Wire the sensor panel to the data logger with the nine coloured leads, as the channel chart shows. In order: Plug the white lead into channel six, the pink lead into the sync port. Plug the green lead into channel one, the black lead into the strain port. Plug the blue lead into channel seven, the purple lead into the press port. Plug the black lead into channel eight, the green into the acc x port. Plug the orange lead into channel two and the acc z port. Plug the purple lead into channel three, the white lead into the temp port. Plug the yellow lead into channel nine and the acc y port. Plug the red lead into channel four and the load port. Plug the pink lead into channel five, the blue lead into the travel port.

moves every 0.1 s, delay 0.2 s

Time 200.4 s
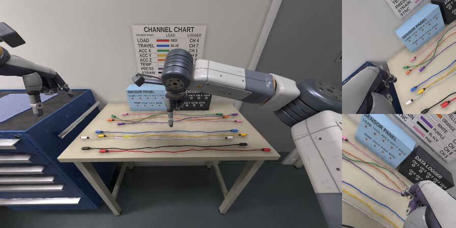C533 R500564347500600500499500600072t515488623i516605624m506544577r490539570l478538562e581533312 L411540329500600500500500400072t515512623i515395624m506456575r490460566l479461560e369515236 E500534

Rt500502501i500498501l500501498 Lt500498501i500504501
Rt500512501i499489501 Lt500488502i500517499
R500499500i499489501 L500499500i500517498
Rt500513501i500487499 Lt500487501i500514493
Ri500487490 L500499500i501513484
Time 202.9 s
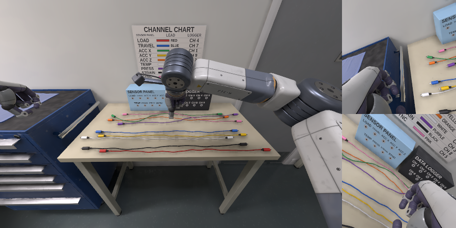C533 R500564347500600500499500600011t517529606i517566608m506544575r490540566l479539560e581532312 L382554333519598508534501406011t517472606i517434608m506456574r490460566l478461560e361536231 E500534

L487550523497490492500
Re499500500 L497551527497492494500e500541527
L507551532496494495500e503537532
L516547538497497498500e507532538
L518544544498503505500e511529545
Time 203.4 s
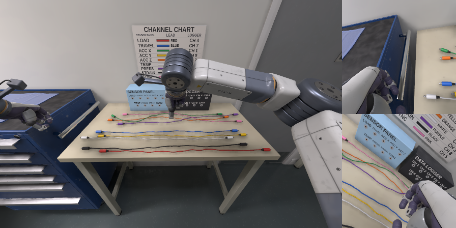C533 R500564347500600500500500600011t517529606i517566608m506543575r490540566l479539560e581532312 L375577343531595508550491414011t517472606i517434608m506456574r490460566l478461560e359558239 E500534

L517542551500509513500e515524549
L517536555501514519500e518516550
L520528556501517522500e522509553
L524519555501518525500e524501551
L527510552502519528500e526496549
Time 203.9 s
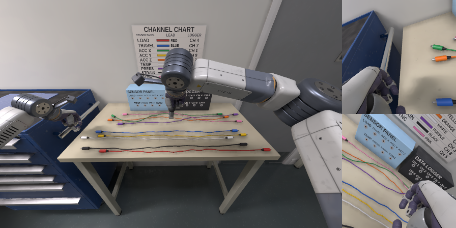C533 R500563347500600500500500600011t517529606i517566608m506543575r490540566l479539560e581532312 L383598366516599503540496408011t517472606i517434608m506456574r490460566l478461560e365571261 E500534

L531504545500523531500e527490546
L535500538497526532500e527487540
L540496535498524529500e528483538
L544494535501520523500e529484534
L546492534504517520500e529483531
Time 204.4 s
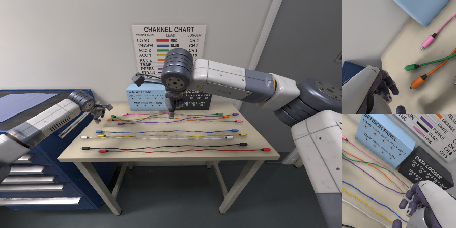C533 R500564347500600500499500600011t517529606i517566608m506543575r490540566l479539560e581532312 L395601389469595504502505400011t517472606i517434608m506456574r490460566l478461560e378568286 E500534

L543489531504514519500e529481527
L537487526505513518500e527483524
L532485522505511516500e523484518
Re501500500 L527487518504510513500e520485514
L522487515503508511500e518487512
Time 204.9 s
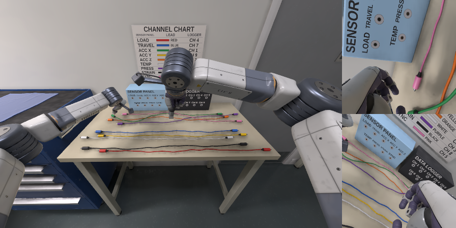C533 R500563347500600500500500600011t517529606i517566608m506543575r490540566l479539560e581532312 L415595405442579520474506404011t517472606i517434608m506456574r490460566l478461560e392559301 E500534

L516489511503506509500e513489508
L512492508503504507500
L506495504502502504500
L504497503i500499500
hold
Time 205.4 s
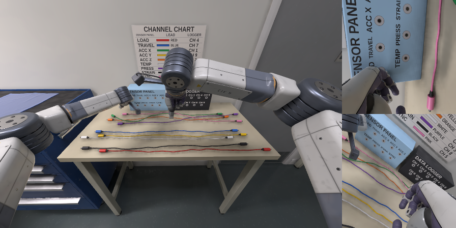C533 R500563347500600500500500600011t517529606i517566608m506543575r490540566l479539560e581532312 L423589412433567531463505407010t517472606i518436607m506456574r490460566l478461560e400553306 E500534

hold
Li499497501
Li499496501
hold
R499501500499500501500
R496503498498500504500e501497499 Li499495500
R492505496496500507500e502498499
R489506494495500509500e503499499
R486508492493501512500e503500499 Li499495501
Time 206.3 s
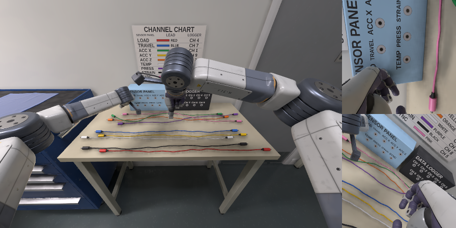C533 R499564347498600499499501600011t517529606i517566608m506543575r490540566l479539560e581532312 L424589412432566532462506408010t517472606i518436608m506456574r490460566l478461560e400553307 E500534

R482508489490502515500e504498498
R479508486488503517500e505499498 Li499495501
R477506483485504520500e506498497
R475504481483506522500e508499497
R474501479480508525500e509499496
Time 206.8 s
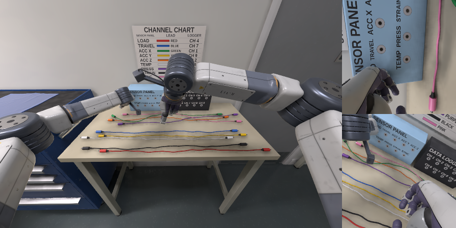C533 R490567341477596486500515599011t517529606i517566608m506543575r490540566l479539560e583532311 L424589412432566532462506408011t517472606i517435608m506456574r490460566l478461560e400553307 E500534

R472497478477510527500e509499496
R473492479473512528500e510500496 Li499495500
R473485481470515530500e511498495
R475480485466518531500e511499495
R478473490463520532500e511498494
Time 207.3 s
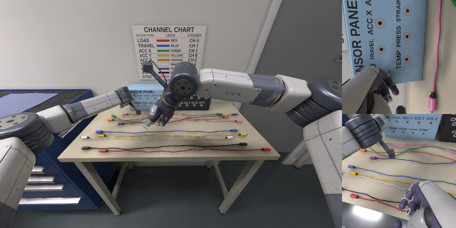C533 R475566329438569463501548587011t517529606i517566608m506543575r490540566l479539559e587531310 L424589412432566532462506408011t517472606i517435608m506456574r490460566l478461560e400553307 E500534

R482469498460522532500e512499494 Li499495501
R487465508457525532500e512499494
R493464519454527533500e512500494
R502465530453529533500e512501494
R511468540452530533500e513501493
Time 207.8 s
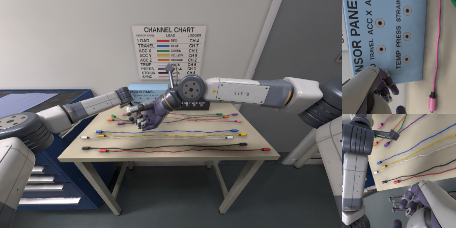C533 R463550326405501469487589543011t517529606i517566608m506543575r490540566l479539559e592530307 L424589412432566532462506408011t517472606i517434608m506456574r490460566l478461560e400553307 E500534

R521474549451531533500e513500493
R530483555452532534500e512500493
R540493560452534534500
R550504560453535535500
R559513559455536535500e512501492 Li499496500
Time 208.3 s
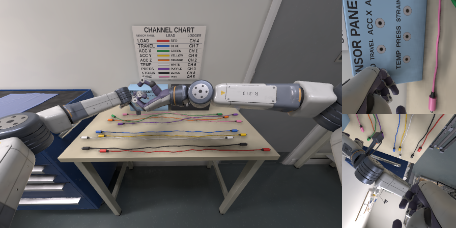C533 R470533348422452541443581486011t517529606i517566608m506543575r490540566l479539559e598529303 L424589412432566532462506408011t517472606i517434608m506456574r490460566l478461560e400553307 E500534

R566524553458537534500e510501493
R572532545461539534500e510498492
R574539534465539532500e509499493
R576544524468540530500e509499493
R575546514472540528500e508499493
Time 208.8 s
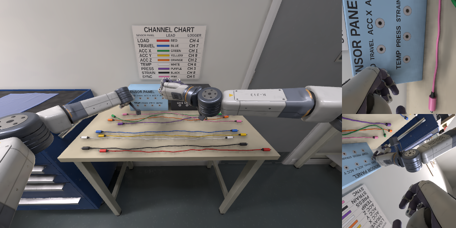C533 R502541377492481598402522496011t517529606i517566608m506543575r490540566l479539559e604529300 L424589412432566532462506408011t517472606i517434608m506456574r490460566l478461560e400553307 E500534

R575547504475541525500e508499493
R570545494479539522500e507500494 Li499497500
R565542486482538519500e507499494
R558539480484536516500e505499495
R552534476487534512500e504499496
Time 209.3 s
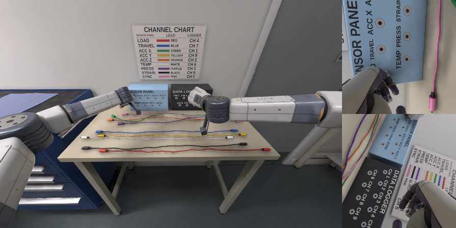C533 R541566382551536578419489558011t517529606i517566608m506543575r490540566l479539559e609530296 L424589412432566532462506408011t517472606i517434608m506456574r490460566l478461560e400553307 E500534

R546530474489532509500e505499496
R540525474491528507500e503500497
R533519475492524505500e503500497
R528515477493521504500e501500498
R521512480495518502500e502498498
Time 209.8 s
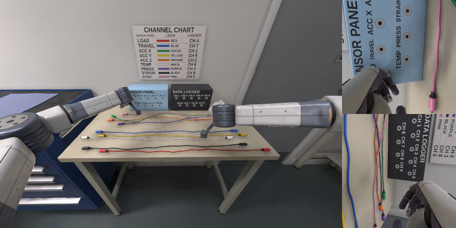C533 R567583368572562532465492593011t517529606i517566608m506543575r490540566l479539559e612530293 L424589412432566532462506408011t517472606i517435607m506456574r490460566l478461560e400553307 E500534

R516509485496514501500
R510506490497509501500 Li499496501
R506503495498505500500
R503502498499502500500
hold
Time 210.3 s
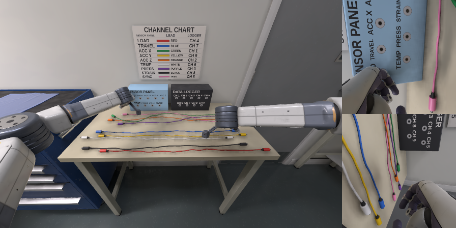C533 R577589357574567506492499600011t517529606i517566608m506543575r490540566l479539559e613530292 L424589412432566532462506408011t517472606i517435608m506456574r490460566l478461560e400553307 E500534

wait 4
R500501502
Li500497500
hold
hold
R499508501 L500507501
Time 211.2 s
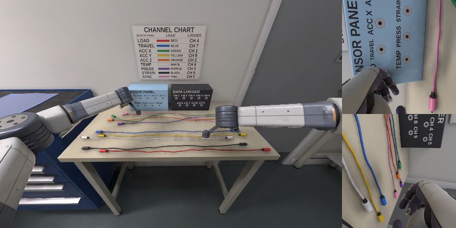C533 R578589357574567504494500600011t517529606i517566608m506543575r490540566l479539559e613530292 L424589412432566532462506408011t517472606i518434608m506456574r490460566l478461560e400553307 E500534

R498515501 L499514500
R496525502 L496525499498498500500
R495529502e494510510 L494530498
R495529501500499500500e493510510 L494531497
R496524500 L496526498499498499500i500500499
R498519499 L498519498i500502499
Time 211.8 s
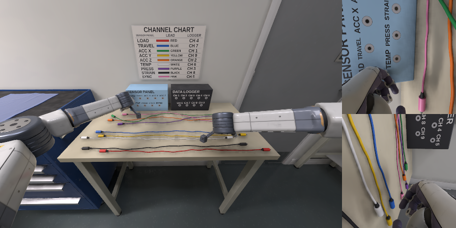C533 R576597357574567504494500600011t517529606i517566608m506543575r490540566l479539559e611534295 L422596411432567531463505407012t517472606i517432608m506456574r490460566l478461560e399557306 E500534

R500516499 L500515499i500503500
R500511500 L501510499
R500507500 L500507500
hold
hold
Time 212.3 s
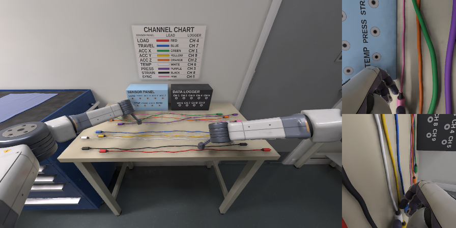C533 R576606357574567505493500600011t517529606i517565607m506543575r490540566l479539559e610538298 L421606410432567529465505407012t517472606i517434608m506456574r490460566l478461560e400561306 E500534

hold
R499504500i500500501
Lt501500501
L500502501
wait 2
R500504500t501505500i501495500 L500502502
R501504500 Lt502500501
hold
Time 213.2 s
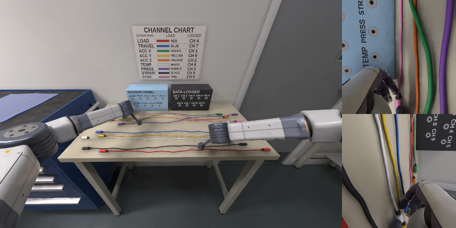C533 R575606357574567506494499600011t517529606i517566608m506543575r490540566l479539559e610538298 L421606411432567529464505407011t517471606i517434608m506456574r490460566l478461560e400561306 E500534

Rt500502500i500500499
Ri500501500
Rt500498500i500499500
Rt500498499i500496500m500500499r500500499l500500499
Rt500501500m500500499l501500500 L500503501
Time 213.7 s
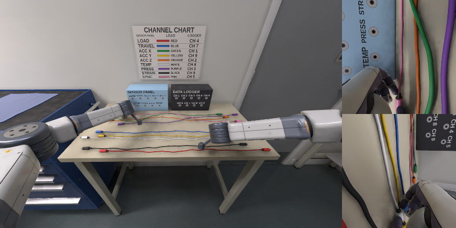C533 R576606357574567506493499600005t518534606i518565607m506543575r490540566l479539559e610538298 L422606411432567529464505407011t517471607i517434608m506456574r490460566l478461560e400561307 E500534

R501504500t500504500i500498500l500500501 Lt502501500
R501502500i500501500l500500501
R501494499i500501500m500500501
R503487498
R508490497r500500501
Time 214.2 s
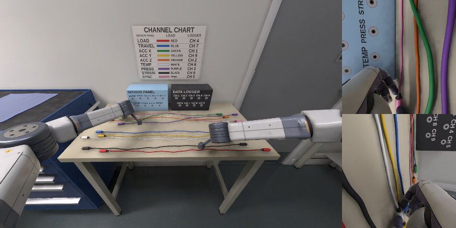C533 R576606357574567505493499600003t518536606i518565607m506543574r490540566l479539560e610538298 L422606411432567529465505407011t517472606i517434608m506456574r490460566l478461560e400561306 E500534

R512500496t500496500i500499500e509498491
R510510497t500499499i500497499m500500499r500500499l500500499e506501495
R505512499t500501500i501495500m500501500r499500500 Lt502500501
R501510500t500503500
Ri501496501m500500501r500500501
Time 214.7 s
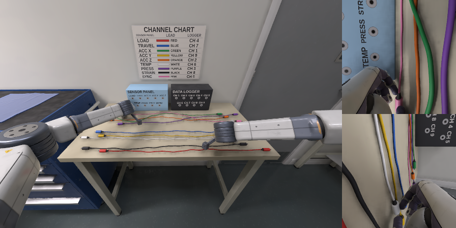C533 R579605356574567505493500600004t518535606i518564607m506543574r490540566l478539560e613537294 L421606411432567529465505407011t517472606i517434608m506456574r490460566l478461560e400561306 E500534

Rt500499500i500499500
R500502500t501502498i500497498m500500498r500500498l501500499 Lt502500501
Rt501505497i501494496m500500497r500500497l501500497
Rt501504498i501495498r500500498l501500498
Rt500499500i500499499m500499500l501500500
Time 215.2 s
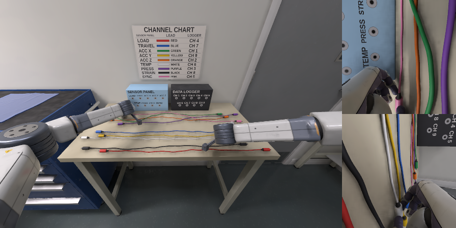C533 R580606356574567505493500600002t517536606i518561607m506544573r490540565l479539559e613538295 L422606411432567529465505407011t517472606i517434608m506456574r490460566l478461560e400561306 E500534

Rt500494501i499503501m500500502r500500502l500500502
R500501501t500492502i499505501
Rt500493502i499505501l500500502
Rt500495501i499505501l500500501
hold
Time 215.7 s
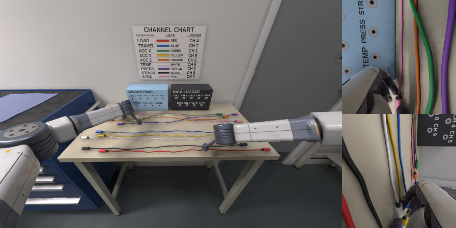C533 R580606356574567505493500600008t517530606i518564608m506543574r490540566l479539559e613538295 L422606411432567529464505407011t517472606i517434608m506456574r490460566l478461560e400561306 E500534

Ri500502500 Lt503500500
Rt501499500
hold
R499501501500501500500i500499500
R497503502500502500500t501500500
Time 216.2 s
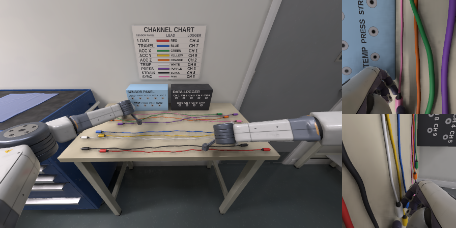C533 R580606356574567505493500600013t517527607i517567608m506544574r490540566l479539559e613538295 L421606411432567529465505407011t517472606i517434608m506456574r490460566l478461560e400561306 E500534

R496503503500502500500
Rt501501500i500499500
R499503501500501500500t501502499i500498499
Rt501505498i501496498m500500498r500501498l500500498
Rt501507498i501494498m500500497r500500497l501500497 Lt502500501
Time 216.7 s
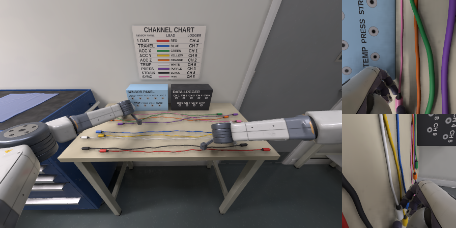C533 R579606356574567504495500600013t517527606i517566608m506544574r490540566l479539559e611538296 L421606411432567529465505407011t518471606i517434608m506456574r490460566l478461560e400561306 E500534

Rm500500497
Rm500500497r500500497l501501497
Rm500500497r500500497
Rt500498501i500500501m500500497l500500498 Lt502501501
Rt500499501i500499501m500500497r500501498l500501498 Lt501496501i501505500
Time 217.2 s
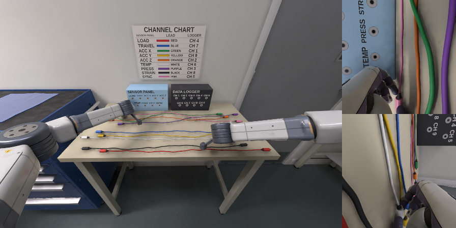C533 R578607356574567504496499600004t517534604i518562606m506544570r490540562l479540556e611538297 L421606411432567529465505407011t518471606i517434608m506456574r490460566l478461560e400561306 E500534

R501502500t501503499i501495499 L498503500t500495500
Rt501507498i501492498m500501498r500501498 Li501505500
Rt501508497i501492497m500501498r500501498l500501498 L498502501i500505500
Ri501492497m500501498r499501498 Lt501503500i500501499
Rm500501498r499501498 Lt501499499i501504498m500500499r500500499l501499499
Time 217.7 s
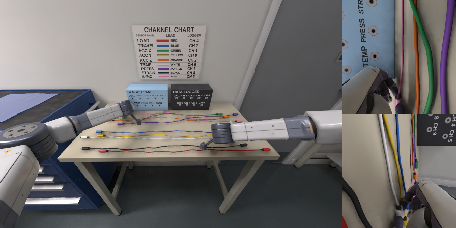C533 R579607356574567504496499600003t518535605i518560606m506544566r490541559l479541553e611538296 L421606411432567529464505407005t517468606i518439608m506456574r490460566l478461560e400561306 E500534

Rm500500498l500500499 Lt501495497i501506496m500500497r500500497l501500497
Rt501508497r500501498
R501502500 Lt501496498m500500497r500500497l501500497
L500500501t501496498m500500497r500500497l501499497
R501499500 L500499500t501497498i501504498m500500497
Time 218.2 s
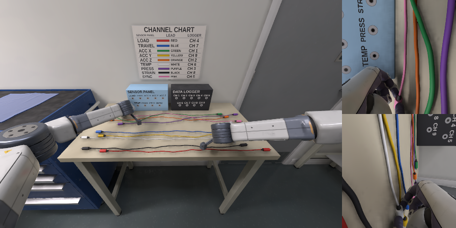C533 R578606356574567504496499600002t517535605i518560607m506545563r490542556l478541551e611538296 L421606411432567529465505407003t517467605i518441607m506456572r490460563l479461557e400561306 E500534

R501493500 L501495499m500500497r500500497l500500498
R505483500499498500500t501507497 L501487496500502500500t500501499i500502499m500500497r500499497l500500498e494491497
R514470500500492500500t500504498i501495498 L496474493500505500500m500500497l500500498e486485492
R523461501500486500500t500503499i500496499 L489465490500509501500m500500497r500499498l500499498
R529460503500481500500e541502450 L482465487500513501500t500497500i501504500r500499498
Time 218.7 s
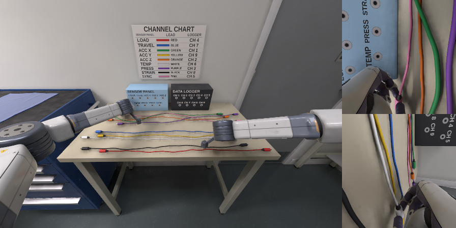C533 R580602356574567504494500600002t518535606i518560607m506545563r490543556l478541551e612536294 L421603409433567530463504407003t518467605i518441607m506456567r490459559l479460554e399560305 E500534

R520468510500480500500t501504498i501495498e533509458 L484471484500515501500t500496499m500499498l500499499
R497479520501479500500t501506498i501494497e514505481 L497476483500516500500r499499499l500499499
R472488527501479500500t501507497i502493496 L515481486499517500500i500503499r499499499
R458495528500479500500t501508496i502492496 L529489491499517500500
R456500526500479500500i502491495 L538496496499517500500e502494501
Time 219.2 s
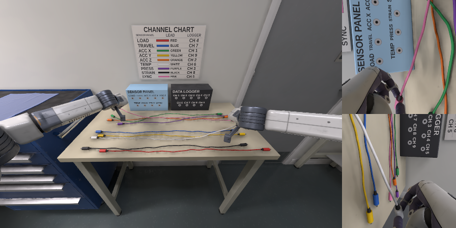C533 R585587362569567528463500593002t518535606i518560608m506545563r490543556l478541551e626536278 L417588403441566545442504418003t518467606i519442608m506455564r490458557l478459552e385553295 E500534

R456500526500479500500t501508496e484494519 L543498499499517500500
R456501525500479500500t501509495 L544499500499517501500
R455500525500479500500t501509496 L543500500500517501500
R456502525500479501500 L541501500500517500500
R455500526500478501500 L542500500500517500500
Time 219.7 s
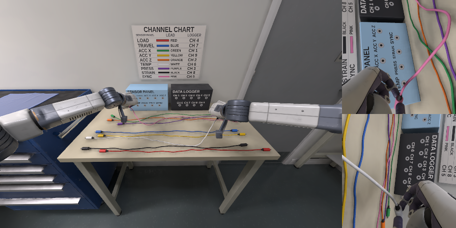C533 R563586376555567550433500574002t518535606i519560608m506545563r490543556l478541551e619533287 L437586402455567560421502438003t518467606i518442608m506455564r490458556l478459551e386550296 E500534

R456500526500478501500e479496519 L542500501499517500500
R455500525500479501500e476493519 L542501500499517501500
R456501525500479501500 L541501500499517501500i501504498
R455501525500479500500 L542501501500517500500
R457502525500479500500 L541502503500517500500
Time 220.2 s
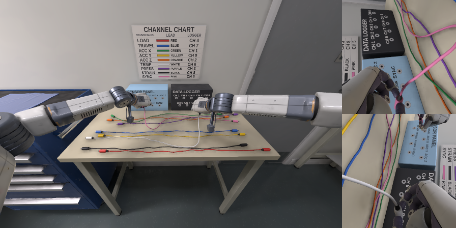C533 R540586389534567566411500546002t518535606i519560608m506545563r490543556l478541551e609532296 L458586402473567569407500463003t518467606i518442608m506455564r490458556l478459551e392550301 E500534

R462503524500481500500e469498519 L537506505500515500500
R466504525501482501500e474511519 L532509507500514500500
R472509525501483501500e484534519 L523512511500512500500
R479515525501484501500e490556519 L513516515500510500500
R486519525500486500500e488565518 L506519518500507501500t500496497i501505497
